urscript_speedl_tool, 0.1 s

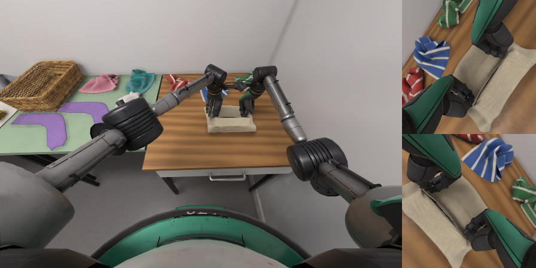R 222 501 450, 13 86 -49, -22 51 83, 0, tips 15 53 119, 22 54 125, 4 56 125, -13 49 122, -28 51 109. L 68 496 448, -14 89 -43, -28 -45 -85, 0, tips 15 -48 121, 22 -57 126, 3 -53 125, -13 -48 122, -27 -50 109. Base. Head 0 52. Camera 1346, 0 82 57, 100 0 0

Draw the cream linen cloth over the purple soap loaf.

speedl(in_tool([0.000, 0.000, 0.000, 0.00, 0.00, 0.00]), a=5) # right
rq_move(255) # right
set_thumb([0.000, 0.000, 0.000]) # right
set_index([0.000, 0.000, 0.000]) # right
set_middle([0.000, 0.000, 0.000]) # right
set_ring([0.000, 0.000, 0.000]) # right
set_little([0.000, 0.000, 0.000]) # right
speedl(in_tool([0.000, 0.000, 0.000, 0.00, 0.00, 0.00]), a=5) # left
rq_move(255) # left
set_thumb([0.000, 0.000, 0.000]) # left
set_index([0.000, 0.000, 0.000]) # left
set_middle([0.000, 0.000, 0.000]) # left
set_ring([0.000, 0.000, 0.000]) # left
set_little([0.000, 0.000, 0.000]) # left
set_base([0.000, 0.000, 0.00])
set_head([0.00, 0.00])
